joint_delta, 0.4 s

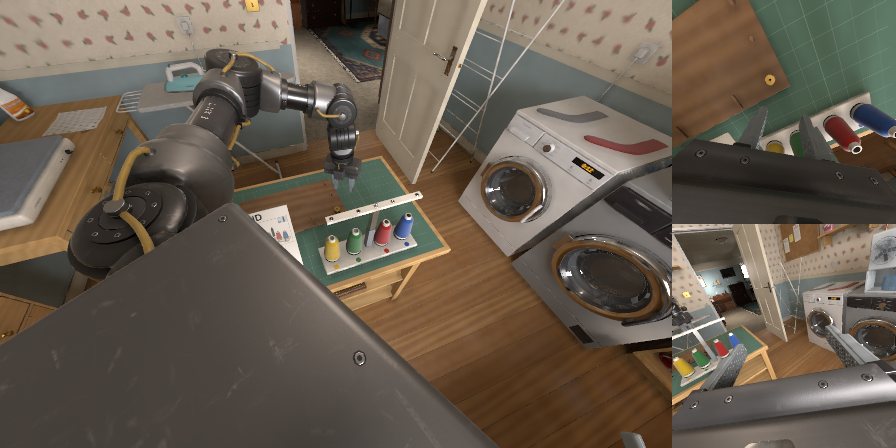R joints -36 26 40 136 -41 6 -132, 371 -359 1104, 88 47 -7, 47 -88 0, 110. L joints 91 52 -109 93 -69 -3 -26, 536 414 986, 8 -1 -100, 40 -92 4, 45. Torso joints 859. Base. Head 43 54. Camera 104 50 1545, 43 40 -81, 68 -73 0

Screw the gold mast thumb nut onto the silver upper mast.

R500497497495500503493500 L387444472303585538493500 T503 B500500500 E499500
